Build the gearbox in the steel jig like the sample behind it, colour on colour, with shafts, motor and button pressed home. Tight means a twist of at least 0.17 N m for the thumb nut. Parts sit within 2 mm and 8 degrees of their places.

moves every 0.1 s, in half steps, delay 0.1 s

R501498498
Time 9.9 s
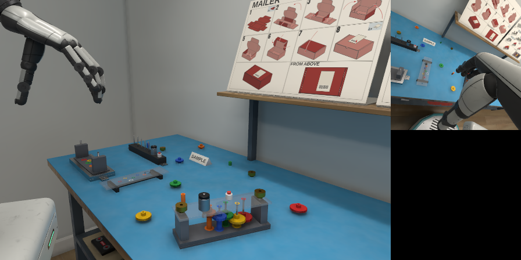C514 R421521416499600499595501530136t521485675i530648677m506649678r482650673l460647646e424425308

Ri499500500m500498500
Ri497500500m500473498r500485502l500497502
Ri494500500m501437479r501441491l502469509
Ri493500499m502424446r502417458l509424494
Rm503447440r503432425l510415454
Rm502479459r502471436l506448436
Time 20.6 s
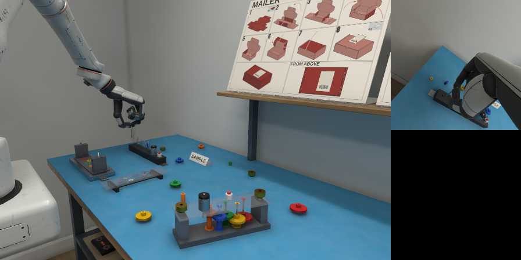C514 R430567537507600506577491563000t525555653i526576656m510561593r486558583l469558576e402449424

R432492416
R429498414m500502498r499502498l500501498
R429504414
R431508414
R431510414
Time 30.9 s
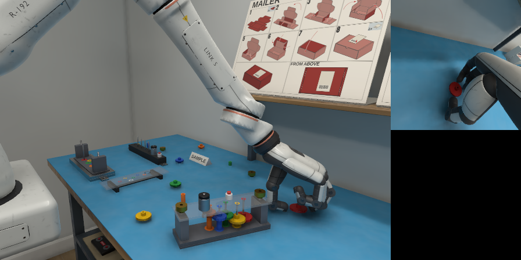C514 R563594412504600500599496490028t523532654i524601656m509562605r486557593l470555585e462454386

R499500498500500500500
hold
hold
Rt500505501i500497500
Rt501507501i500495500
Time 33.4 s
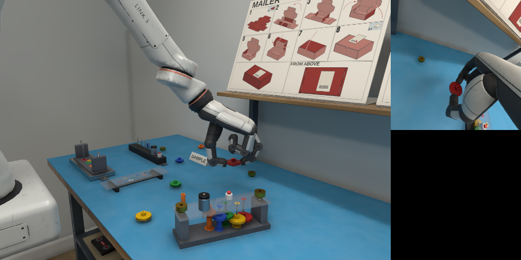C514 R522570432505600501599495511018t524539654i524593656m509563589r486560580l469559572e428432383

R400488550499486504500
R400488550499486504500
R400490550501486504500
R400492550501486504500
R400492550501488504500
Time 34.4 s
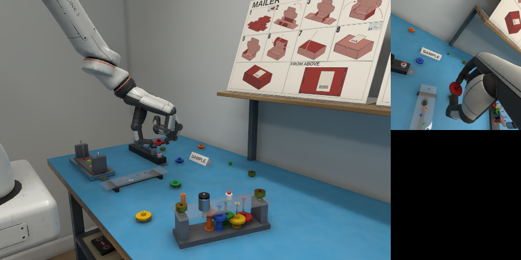C514 R469564460505600502594495534019t524539654i524593656m509564589r485561579l468560572e407427377

R400496550499486504500
R399496552501486504500
R400496552501486504500
R402498549501486504500
R402500549501486502500
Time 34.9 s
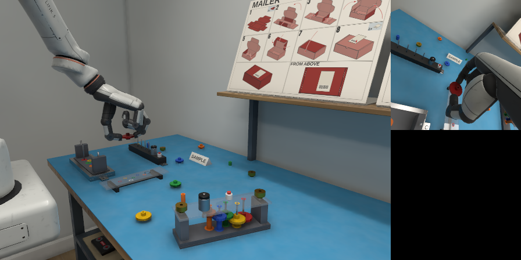C514 R442563473504600502589495546019t524539654i524593656m509564589r485561579l468560572e402427380

R400500550501486502500
R399500552499486504500
R400502552499486504500
R400504550501486502500
R405506546501486502500
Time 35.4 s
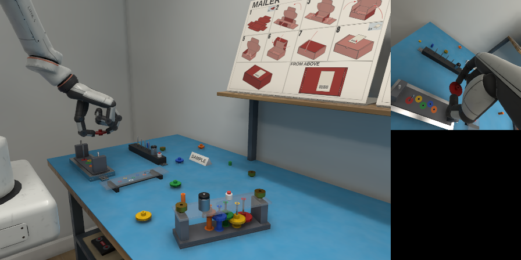C514 R415563487504600502583496556019t524539654i524593656m509564589r485561579l468560572e397429388

R416510541501488504500
R446524528501492504500
R476532511
R494524502
hold
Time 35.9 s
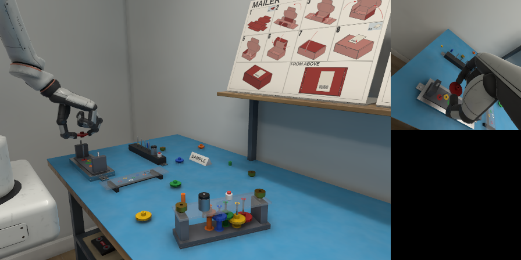C514 R398568496503600502578496563019t524539654i524593656m509564589r485561579l468560572e391433398

hold
hold
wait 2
R503498497
hold
hold
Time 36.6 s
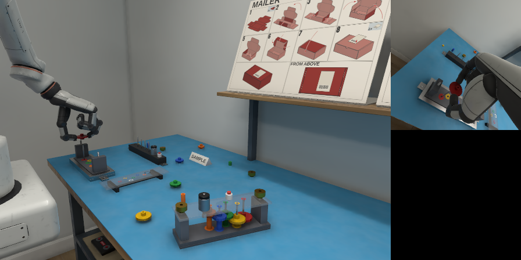C514 R398569496502600503578496563019t524539654i524593656m509564589r485561579l468560572e391433398

hold
R501518502
R501534502501500502500
R501530502
R501514498
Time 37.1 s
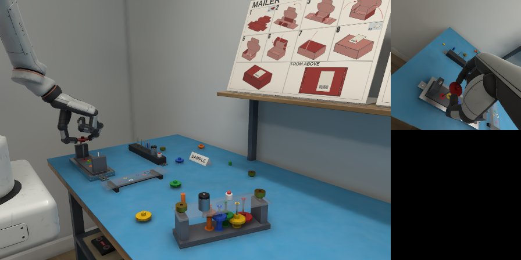C514 R398573496502600503578497563019t524539654i524593656m509564589r485561579l468560572e391434401

R501504498
R501506498
hold
hold
hold
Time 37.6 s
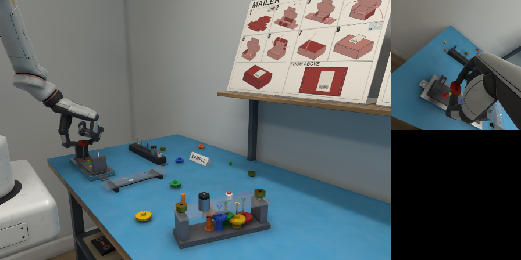C514 R398576496502600503578497563018t524539654i524593656m509564589r485561579l468560572e391435403

R499514498
R500530500
R498544501
R498548501
R499542498
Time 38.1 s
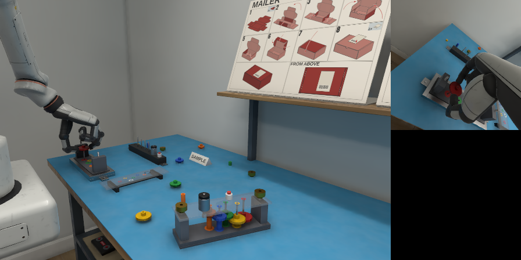C514 R398582496502600502578497563018t524539654i524593656m509564589r485561579l468560572e389437407

R499532498
R499516498
hold
hold
R499500498501500496500t500507499i501492497
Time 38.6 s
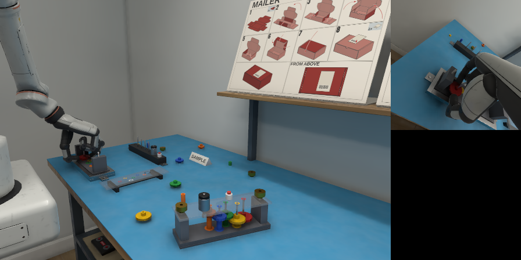C514 R397589496502600503578497563018t524539654i524593656m509564589r485561579l468560572e388441412

R499500498504500493500
hold
R501500498501500498500
hold
hold
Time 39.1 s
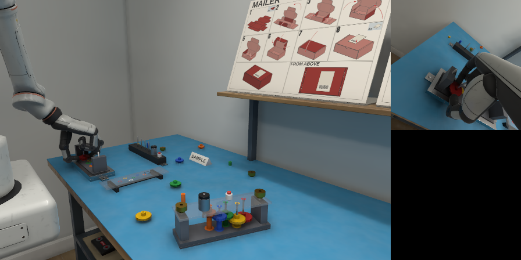C514 R397589496505600504578493563018t523539654i524593656m509564589r485561579l468560572e387441413

R501500498t501503499i501496498
Rt500499500i500499500
R501498498i500501500
Rt500498500i500502500
Rt500498500i500502500
Rt500497500i500502500
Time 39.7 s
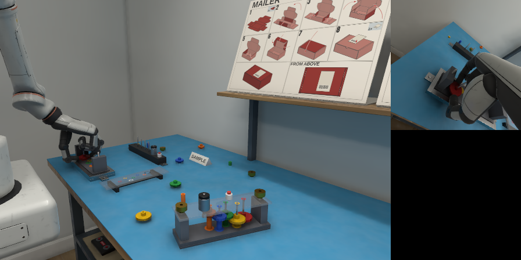C514 R397589496505600504578493563021t523537654i524595657m509564589r485561579l468560572e387441413

Rt499495501i499505500m500499506r500498505l501497503
Rt499495501m500499508l500498504
Rt500495501m500500508r501496506l501497508
Rt501498500m500500508r500498508l501499505
Rt501501500m500499507
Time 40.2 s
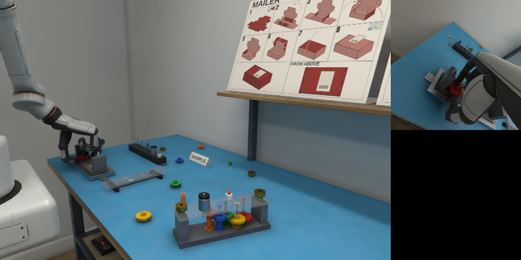C514 R397589496505600504578493563029t522531655i523600657m509563597r486558585l469557577e387441413

Rt500502500m500499506r500501505l501500502
Rt500502500r500500503l500500502
R499496498l500500502
R499490498r500500502l500500502
R501482498
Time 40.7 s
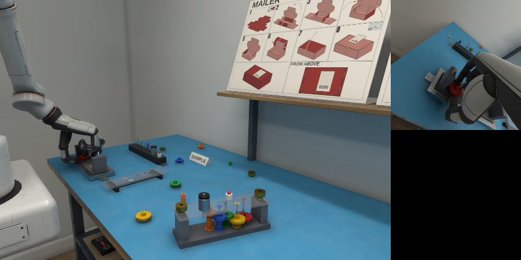C514 R397589496506600504578493563027t523532655i523601657m509562605r486557593l469556582e387441413

R502474499l501499502
R502470499
R500476500
R501488498
hold
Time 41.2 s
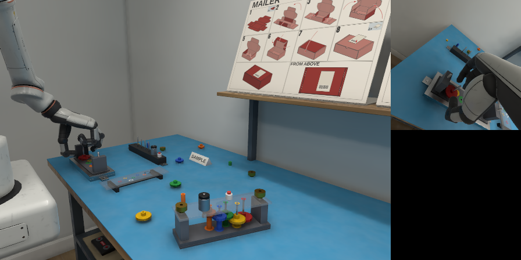C514 R397583496505600504578493563027t523533655i523601657m509562605r486557594l470555585e388439409

hold
hold
R499482498t501507500i501494500
R499460498t501513500i501488500
R502432499t501512500i502488500
R507420504t501508500i501493500
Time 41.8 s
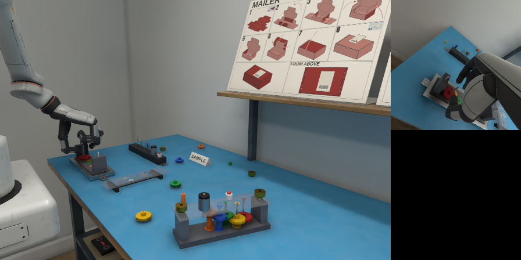C514 R397579496505600505578493563018t524539655i524594657m509562605r486557594l470555585e389437405

R533436528t500504500i501494500
R561466553t500494500i500499500
R580488568t500496499i501495499m500500499r500500498l500500499
R581494570501500498500t500499500i500499500m499500500r500500499l501500500
R581500570t500502500i500499500
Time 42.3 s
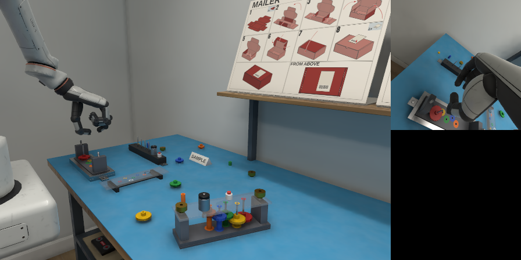C514 R408566506505600504578494563010t524543655i526586657m509562605r486557594l470555584e394435403

R580504568t500506499i500497499m500500499r500500499l500500499
R578508569t500503500i499500500m500500501r500500501l500500501
R578510569t500502499i500499499m500500501r499500500l500501500
R576518568t500501500i500501500r500500501l500500501
R570528563
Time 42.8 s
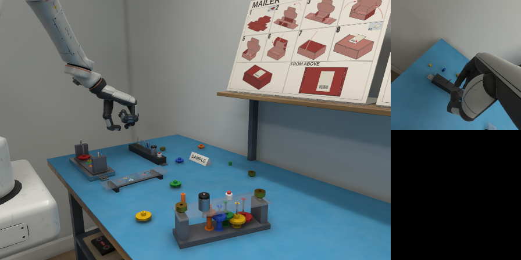C514 R429567526506600504577493563004t525547654i525584656m509561605r486557594l470555584e401442416

R544546537503500497500t500501501
R518558513
R502552499
R499536498
R499516498
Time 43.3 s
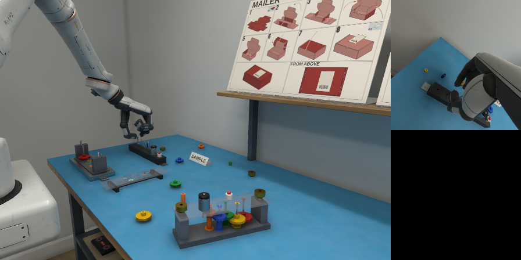C514 R439579535506600504577492563003t525549655i526584656m509562605r486557594l469555585e406452427

R499504498
hold
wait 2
R499498496
hold
hold
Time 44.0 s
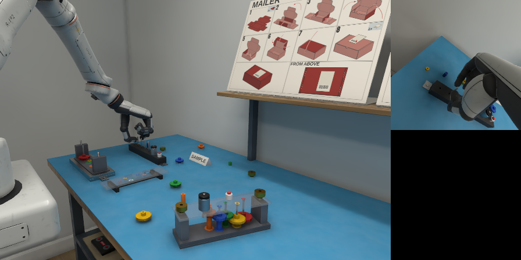C514 R439582535507600505577491563003t525549655i526584656m509562605r486557594l469555585e406453428

hold
R499498496t500505500i500496501
hold
Ri500495500
Rt500504500i501494499
Ri501494500
Rt500504500i501494500
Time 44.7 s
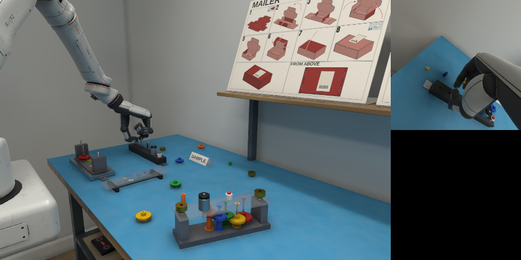C514 R439582535507600505577491563000t525554655i526579657m509561605r486557594l469555585e406453428

R499488498t500500498i500499498r500500499l501500499
R499474498t500503497i500497496m500500497r500501497l501501497
R499452498t501506496i501494495m500499495r500500496l501501496
R499430496m500500495r500500496l501501496
R483430478500492500500t501506498i501495498m500500495r500500496l501501496
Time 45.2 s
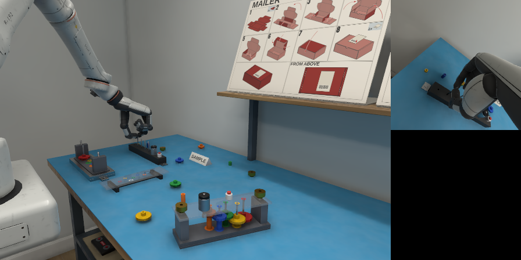C514 R439577535507600505577491563000t525555654i526576655m509561603r486557591l470556582e406451426

R458454450500478500500m500500495r500500496l501501497
R438478429500470500500m500500496r500501496l500501497
R431492420498468501500i501494497m500500496r499501496l500500497
R431500420498468501500t501506497m500500496r499501496l500501497
R431506420498468501500m500500496r499501496l500501497
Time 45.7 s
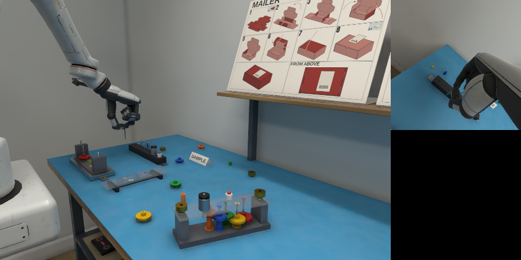C514 R427566522506600507564490577000t525556654i527576656m509562595r486558585l470558576e402438410

R429510419498466501500m500501496r500501497l500501497
R432514422499466502500
R435520425499468502500m500502498r500502498l500501499
R443526433499472502500
R456532448499478502500
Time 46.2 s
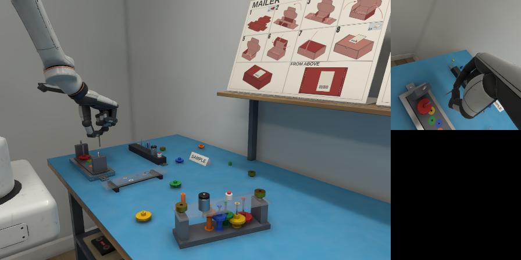C514 R409568502505599509538490592000t525556654i527576656m509563590r486559580l469559573e400431394

R477536471497486503500
R493530490
R499514498
hold
Rt500504499i500496499r499501499
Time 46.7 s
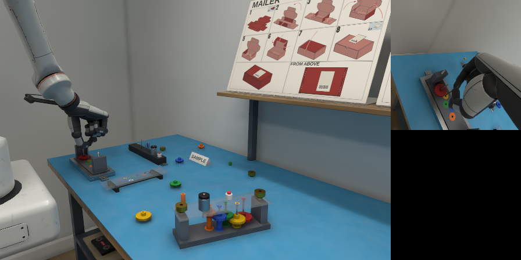C514 R403576495503600508528491596000t525556654i527576656m509564589r486560580l469560572e399431395

Rt500502499i500498499r499501500
Rm500500502r500500501l501499501
Rr500500502l501499502
R504500499m500499502
hold
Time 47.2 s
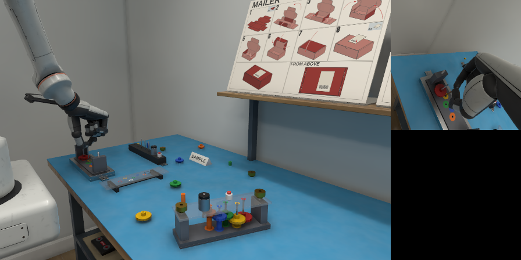C514 R403576495503600508528492596000t524555654i526577656m509564590r486560581l469559573e399431395

R502498499
hold
hold
R501500498503500497500
R503500497507500494500
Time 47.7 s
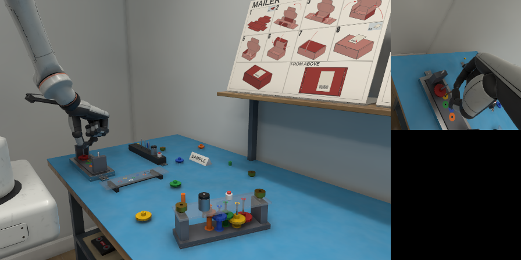C514 R403576495503600508528491596000t524555654i526577656m509563591r486560582l469559574e399431395

hold
R501500498
R499510498
R499520498
R499516498
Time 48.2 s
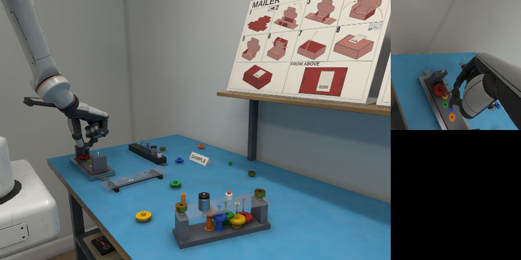C514 R404577495506599511528488595000t524555654i526577656m509563591r486560582l469559574e399432396

hold
hold
Rt501503499i501496498m500500501r500500501
Rt501506498i501493497
R501504498t502508497i502491496m500501500r500500499l501500499
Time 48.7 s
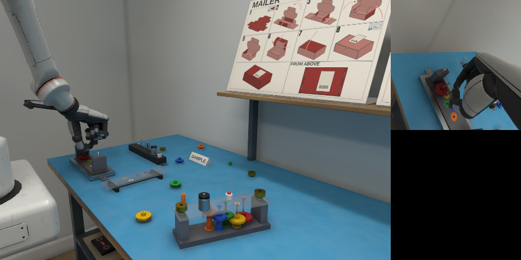C514 R404579495506599511528488595000t525556654i526576656m509563592r486560582l469559574e399432398

R501508498t501508497m500501498r500501498l500500499
R502512499t502510496i502490495
R502514499t502512495i502488494r500501498l500501499
Rt502514494i502487493m500500499
Rt502516493i502485491
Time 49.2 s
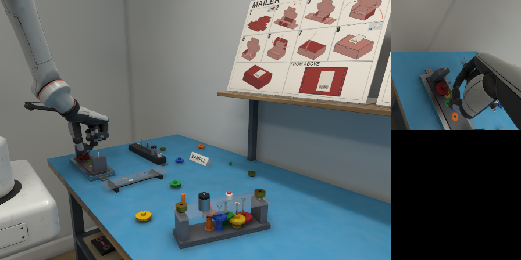C514 R404580495506599511528488595000t525556653i528576656m509564590r486561580l469559573e399433400

R501504498t503517492i502483490
R501502498
hold
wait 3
R502504499
R502508499
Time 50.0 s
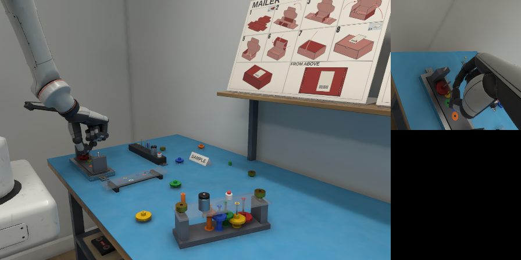C514 R404580495506599510527488595000t524556653i528575656m509564589r486561580l469560573e399433399

R502510499
R502512499
hold
hold
R500500500
R500496500
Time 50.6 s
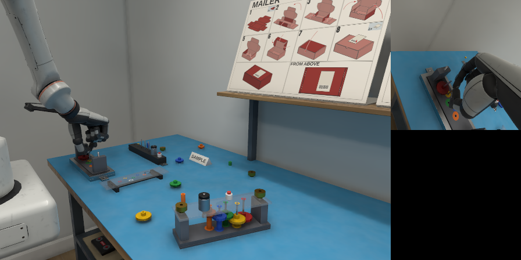C514 R404581495506599511528488595000t524556653i528575656m509564589r486561580l469560573e399433400

R502496499t505518491
hold
hold
hold
R502498501
